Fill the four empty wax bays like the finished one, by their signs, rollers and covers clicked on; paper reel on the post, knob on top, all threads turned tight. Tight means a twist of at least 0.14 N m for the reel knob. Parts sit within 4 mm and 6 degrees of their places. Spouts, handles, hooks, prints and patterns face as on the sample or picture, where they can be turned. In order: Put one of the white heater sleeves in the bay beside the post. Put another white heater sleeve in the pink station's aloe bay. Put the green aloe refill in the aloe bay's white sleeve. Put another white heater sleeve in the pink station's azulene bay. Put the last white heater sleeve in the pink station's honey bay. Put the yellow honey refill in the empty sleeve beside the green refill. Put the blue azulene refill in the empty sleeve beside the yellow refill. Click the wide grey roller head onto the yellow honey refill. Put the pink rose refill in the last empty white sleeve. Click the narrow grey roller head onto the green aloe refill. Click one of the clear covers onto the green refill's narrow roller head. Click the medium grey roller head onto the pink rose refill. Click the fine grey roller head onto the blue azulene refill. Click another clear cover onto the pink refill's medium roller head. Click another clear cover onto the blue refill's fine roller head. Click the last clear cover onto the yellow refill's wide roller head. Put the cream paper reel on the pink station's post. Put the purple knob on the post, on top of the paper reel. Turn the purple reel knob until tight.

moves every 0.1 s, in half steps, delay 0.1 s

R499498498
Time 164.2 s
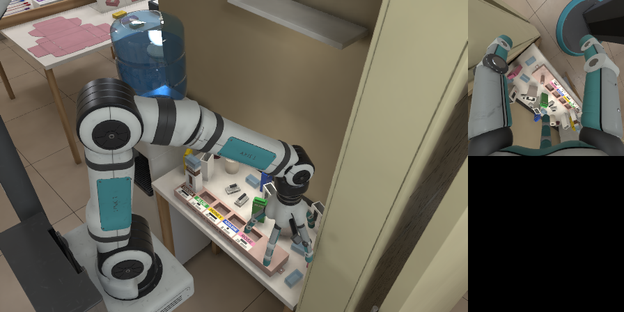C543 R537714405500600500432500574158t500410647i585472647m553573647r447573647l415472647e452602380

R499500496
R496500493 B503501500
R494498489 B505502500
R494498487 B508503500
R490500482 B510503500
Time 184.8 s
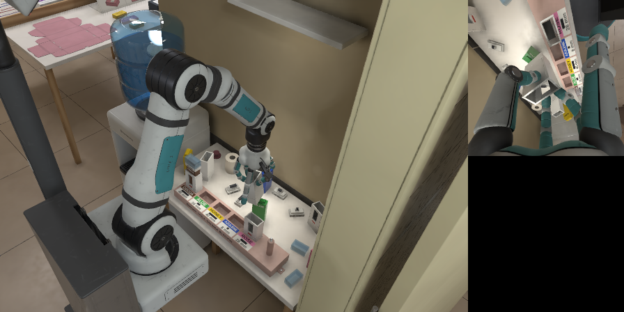C543 R516740482495600502409495541033t500473646i598468641m513518646r486520646l409470644e473608421

R415500539491418505500
R418512542492418509500
R420528545492420512500
R426552545492422512500m499492497r501493498
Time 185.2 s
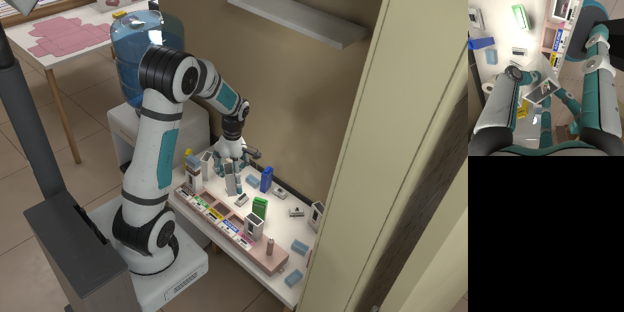C543 R497742491493599491403491479033t500472646i598468641m513518646r486520646l410471645e469612431

R432570543495428512500
R450568531498448510500
R470554517498468507500
R488530505501486504500
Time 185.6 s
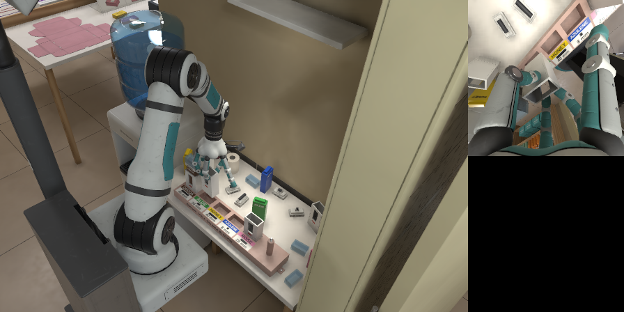C543 R484755499492598482422483440033t500472646i598468641m513518646r486520646l410471645e469619443

R496512498
hold
hold
R502498499
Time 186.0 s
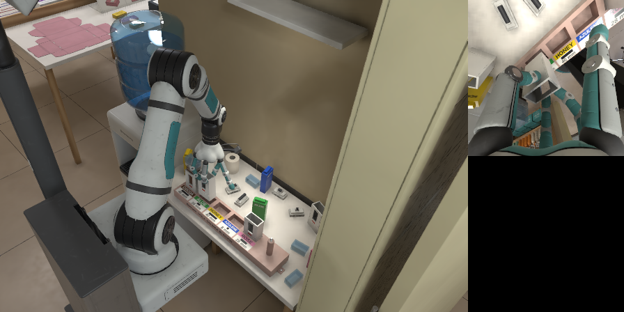C543 R483759500491598482426481435033t500472646i598468641m513518646r486520646l410471645e469621447

Rt500512494m500492497r500492497
hold
hold
hold
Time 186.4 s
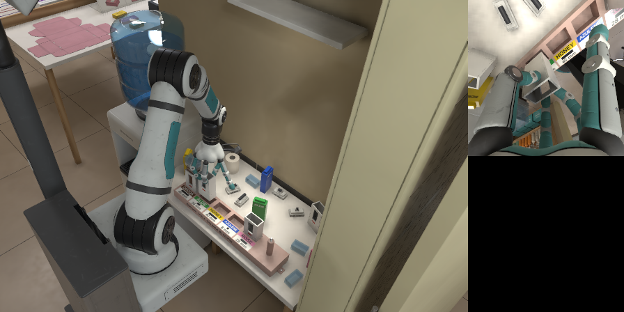C543 R483759500491598482426482435033t500472646i598468641m513518646r485519646l410471645e469621447

hold
hold
R502496496
Rm501491497r500493498
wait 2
R501502494
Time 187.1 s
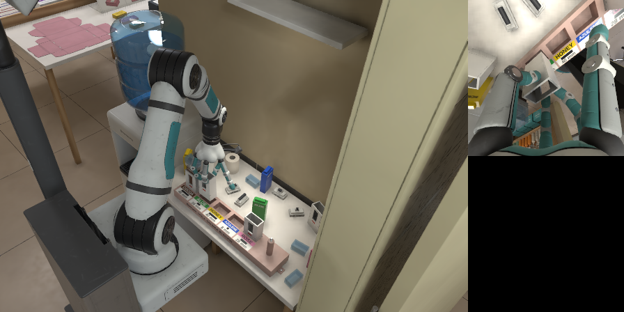C543 R483759500491598482426482435033t500472646i598468641m513517646r486519646l410471645e469621446

R502506493501500502500
R502510493
R501514494501500502500
R500516497
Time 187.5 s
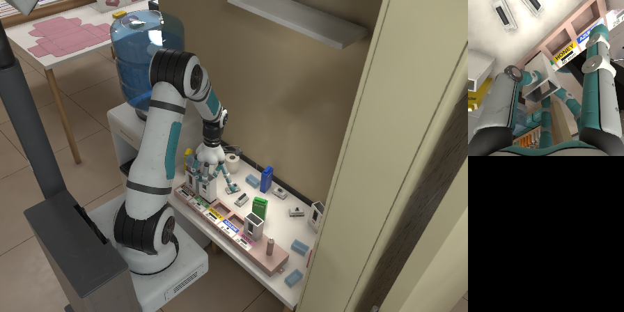C543 R483762500490598483426481435033t500472646i598468641m513517646r486519646l410471645e470622448

R500514497
R500506497
hold
hold
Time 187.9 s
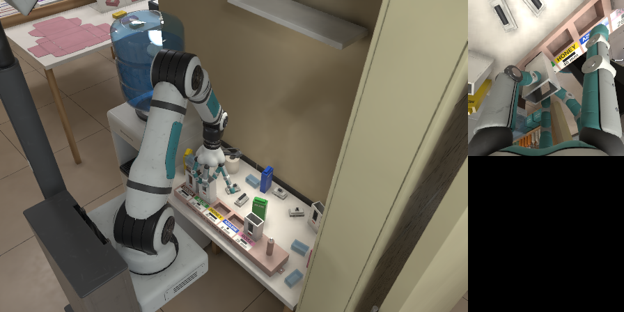C543 R483763500490598483426481435033t500473646i598468641m513518646r485520646l410471645e470623448

R501498494
R499492496
R500486497
R500480497
R500480497
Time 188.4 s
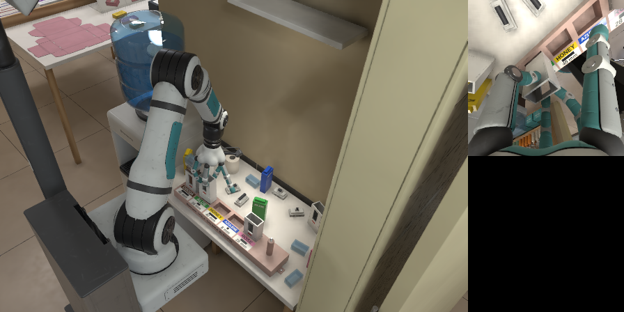C543 R484762500490598483426481435033t500473646i598468641m514518646r485520646l410471645e470622448

R500486497
R500492497
R500494497
hold
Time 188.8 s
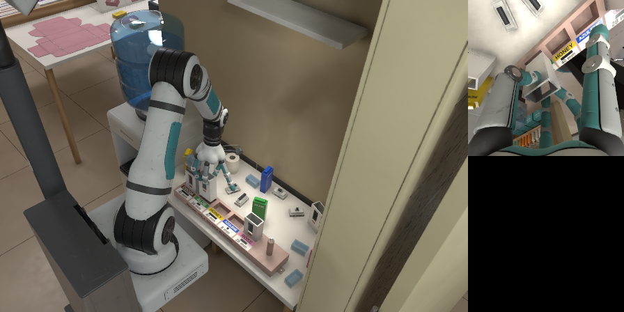C543 R484760500490598483426481435033t500473646i598468641m514518646r485520646l410471645e470621446

hold
hold
R500500497503502503500
R500504497505502503500
R500510497
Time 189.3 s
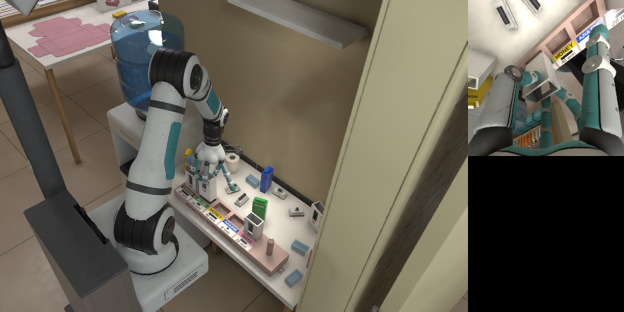C543 R483760500489598484426481435033t500473646i598468641m514518646r485520646l410471645e470621446

R499512498504500502500
R499514498
R500514497
R500508497
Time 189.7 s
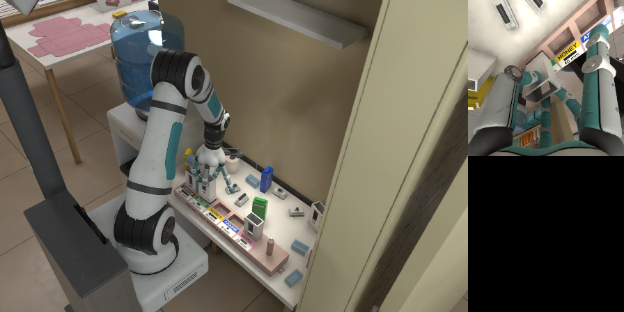C543 R483763500488598486426482435033t500473646i598468641m514518646r485520646l410471645e471622447

hold
hold
R500506497
R500514497
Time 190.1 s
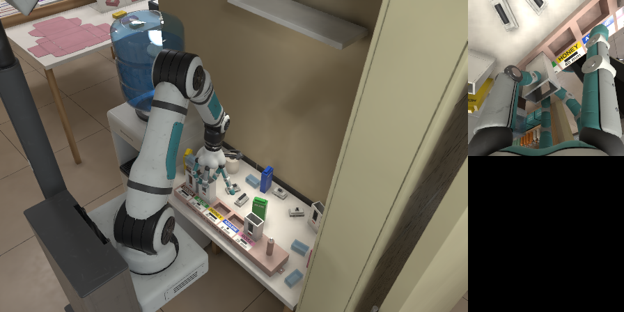C543 R483764500488598486426482435033t500473646i598468641m514518646r485520646l410471645e471623448

R502518499
R500518497t500509496m500494498r500494498
R500514497t500503499i501500500m500498500r500498500
R500506497t500499500m501500500r500501500
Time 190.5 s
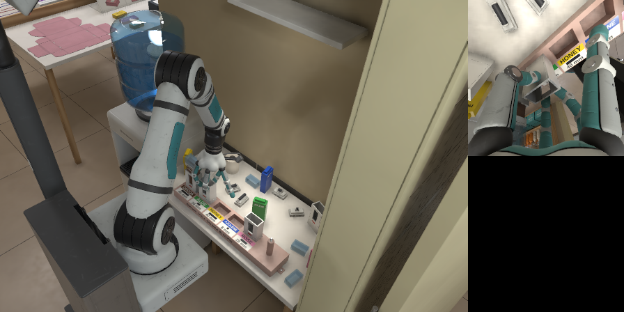C543 R484769500488598486426482435034t500472646i598468641m514518646r485520646l410471645e472625451

Rm501501500
Rt500499500r499501500
Ri499500501m501501500
Rt500497500i500500501m502502500r497502500
Rt500494500i504498497m505507500r495505500l492498496
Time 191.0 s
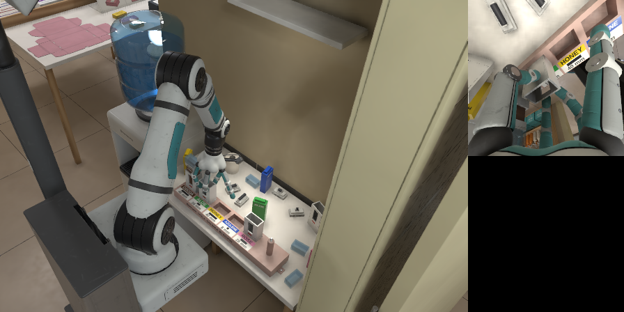C543 R484769500488598486426482435038t500470646i599468641m515520646r485522647l410471645e472626451

Ri507497495m505507500r496505500l487496492
Rt500498500i509497493l484495489
Ri506498495l485495489
R500486497500502500500t500502500i506498495l489496492
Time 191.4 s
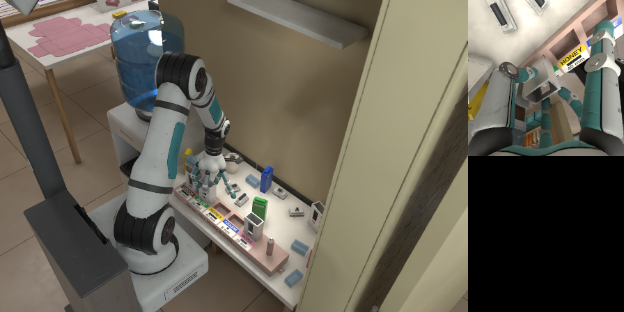C543 R484769500488598486426482435050t500465646i604466637m519526646r481526647l399468639e472626451

R502470496499506498500t500501500i507498494l493498494
R512456493500522497500l497499497
R525450490501540494500t500501500m499499500r501499500
R540464483501562492500t500504500m497497500r502497500
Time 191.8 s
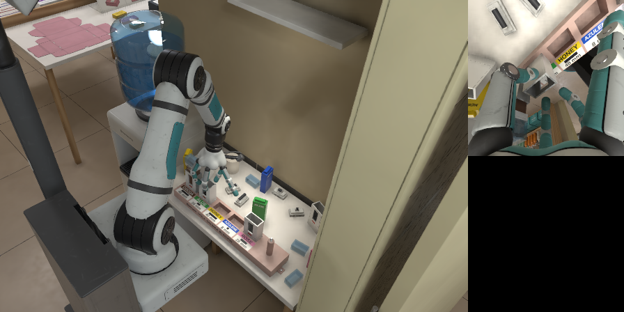C543 R485764499488598487421482441050t500467646i611464631m520527646r480527647l390465632e472622447

R550482479501578492500t500503499m498498499r502497499
R553494480502586493500t500501500m499500500r501499500
R555498478502588493500m501500500
R555498478502590493500t500503499m498497499r502497499
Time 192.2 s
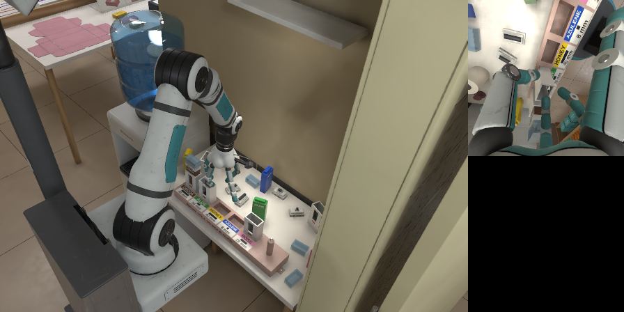C543 R495759496488599495401488492045t500470646i612464630m518525646r482524646l391465632e475618440

R555498478502590496500t500500501m500500501r501499500
R555498478503588500500t500501500m499500500
R555498478504588502500t500504499i499500501m498497499r502497499l498499498
R555498478503588503500t500501500i500500499m500499500r500500501l497499497
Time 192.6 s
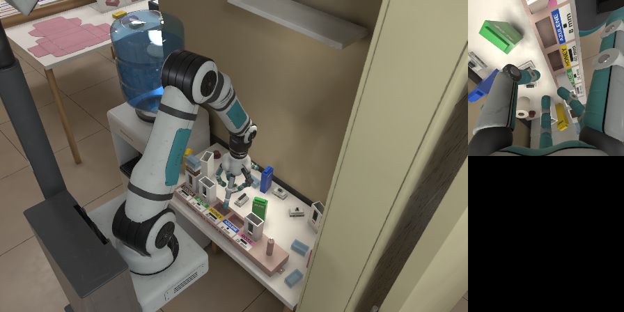C543 R507759492490599504419490557043t500470646i612464630m517524646r483523646l391465632e480617436

R553498477502588506500t500504499i499500500m498497499r502497499l498499498
R555498478504590507500t500498501i501499499m501501501r499502501l496499496
R555498478505588509500i504499496r499501500
R553500480505582509500t500498501i504499496
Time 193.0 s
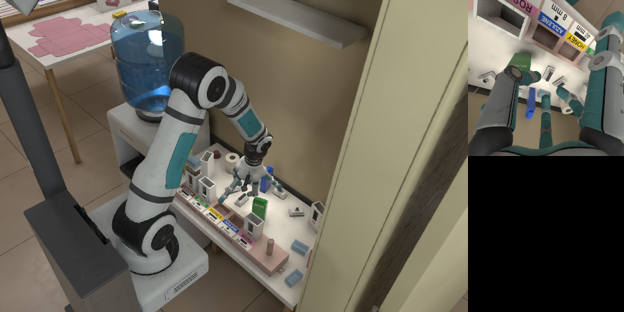C543 R521759487492599514483485597039t500472646i610464632m516522646r484522646l391465633e486617430

R546500480503574510500l498499498
R533506486502556509500i503499497
R521512491502534506500i502499498
R509512495501516502500l496499496
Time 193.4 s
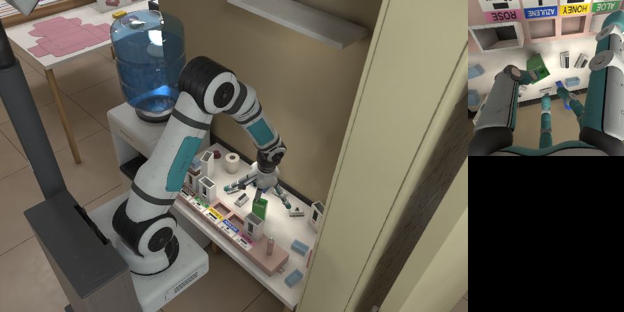C543 R530760484493598520529483594042t500471647i610464632m517523647r483523646l391465633e489618429

R502508496i503499497
hold
hold
hold
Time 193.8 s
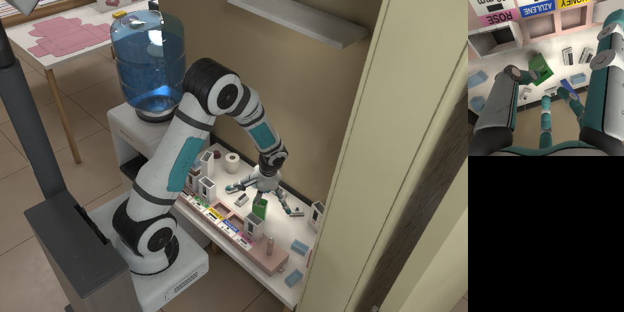C543 R531762484494598521536483592042t500471647i611464631m517523647r483523646l390465632e491619429

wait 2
R499508498
R500520500501498502500
R502530499
R502534499503500500500
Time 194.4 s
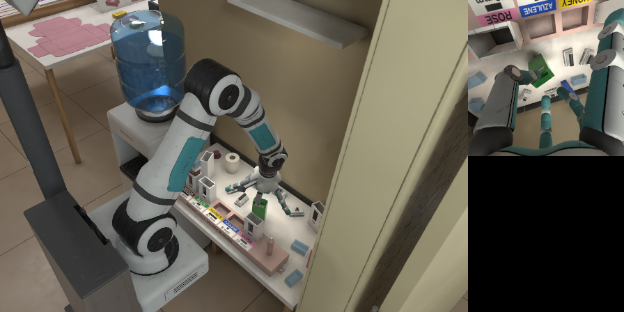C543 R531765484493598521535483592042t500471647i611464631m517523647r483523646l390465632e493621431

R502532499
R500528497t500502500i502500498m499499500r501499500
R500518497t500505500m497496500r503496500
R500510497t500505500
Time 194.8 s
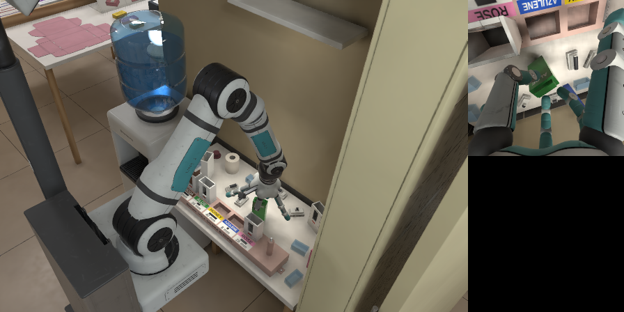C543 R531772484493597522535482592041t500471647i611464631m517523647r483523646l390465632e496624434

Rt500505500i502499498m497496500r503496500
Rt500505500m497496500r503496500
Rt500505500m497496500r503496500
Rt500505500m497496500r503496500
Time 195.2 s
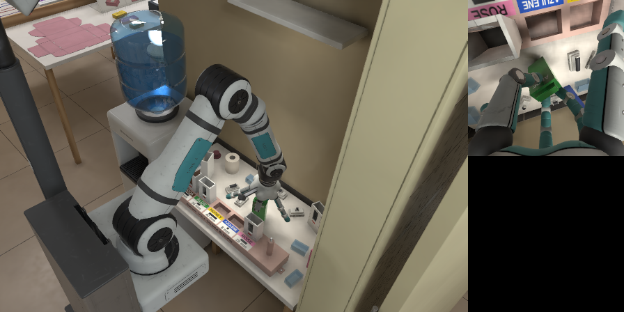C543 R531773484493597522535482592029t500478647i611464631m513518647r487518647l390465632e497625434

Rt500500499m499499500r503496500
R499500498t500504498m498497498r502497498l497499497
Rt500509495i499500501m496493496r504494496l499500499
Rt500514493i495501504m494490494r506492494l503501502
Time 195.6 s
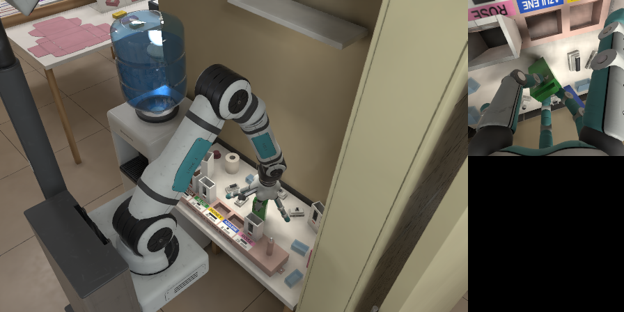C543 R531773484493597522535482592026t500479647i611464631m512517647r488516647l390465632e497625434

R500496497t500514493i493502506r506491495l505502504
R497484497i493502506r505491495l505501504
R492468499500502500500i494502505r504491495l503501502
R471440508498506501500i495502504l502500501
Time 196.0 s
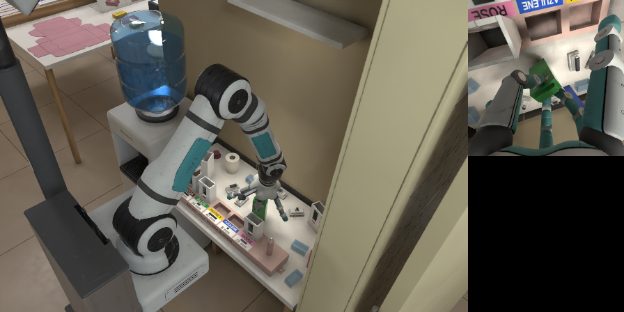C543 R531772484493597522535482592023t500481646i606465636m511516646r490516646l398467639e496624434

R447416518497512503500m495490495
R416404527497520503500
R394400535495526504500
R384404538495528504500
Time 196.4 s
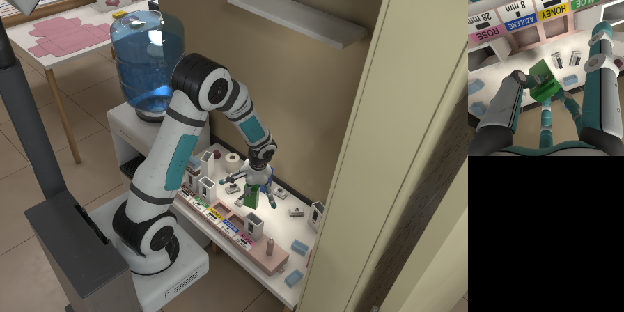C543 R516753490494598520547485587022t500480646i601467639m511516646r490515646l404469642e477611425

R384416538495528504500
R388442537495526504500
R399468534495524504500i499500501m496490495r503491495
R425492525497518505500
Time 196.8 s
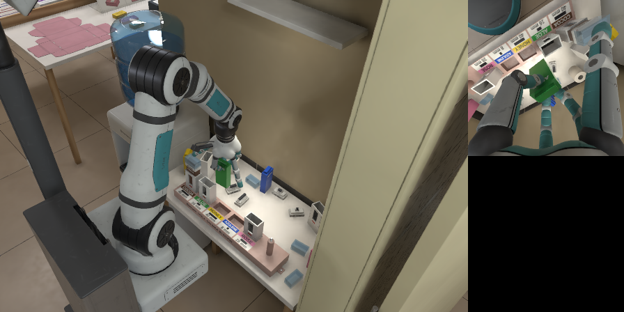C543 R491738499497598517564489576022t500480646i601467640m511516646r490515646l404469643e463606419

R456506516498512504500
R481512505
R494510499
hold
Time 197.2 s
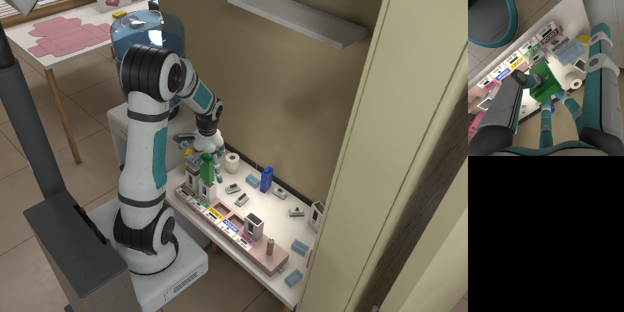C543 R483739502496599516570491571022t500480647i599467640m511516646r489515645l404469643e462607422

R500500497
Rm497490495r502491496
hold
hold
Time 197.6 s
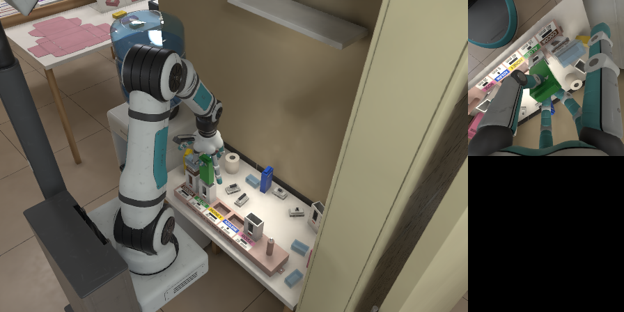C543 R483740502496599516570491571022t500480647i599467640m511516646r489515645l404469643e462607422

R503500497503500500500
R503504497506500501500
R500510497
R500514497503500500500
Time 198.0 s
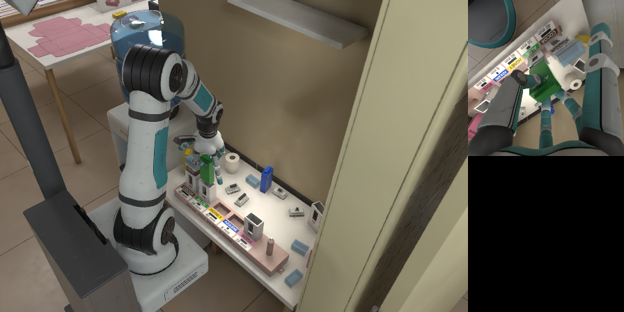C543 R483741502496598518570490571022t500480647i599467640m511515646r489515645l404469643e463607422

R500516497
R502514499
R500508497t500514492r501491496
hold
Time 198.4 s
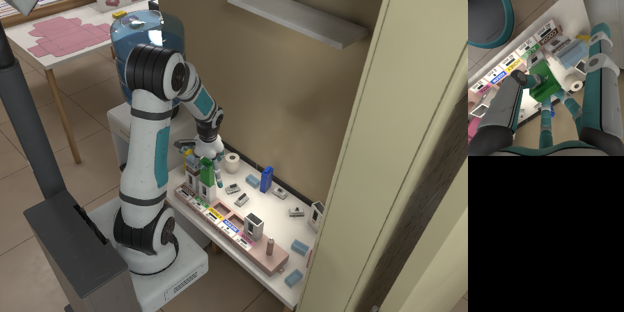C543 R483744502496598519570489571022t500480647i599467640m511515646r489515645l404469643e464608425

hold
hold
R499508498
R499520498m498490496
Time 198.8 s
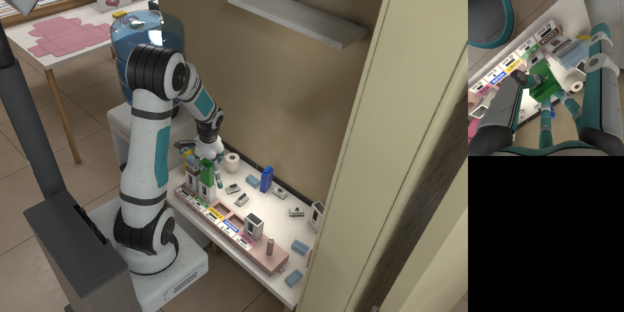C543 R483745502496598519570489571022t500480646i599467640m511515646r489515645l404469643e464608425

R500532497
R502542496
R500548497
R500546497
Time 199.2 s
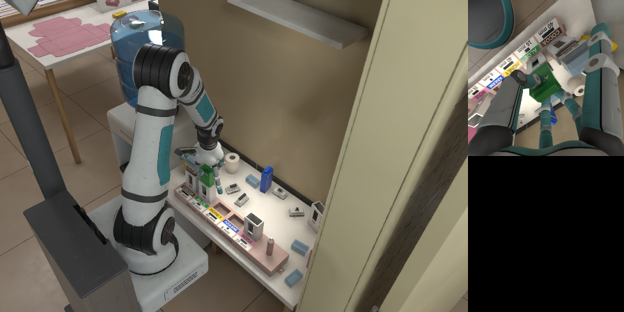C543 R483754502496598519570489571023t500480646i599467640m511516646r489515645l404469643e466611430

R500538497
R499528496
R499518496
R500510497t500511495m498492497r501493498l497499498
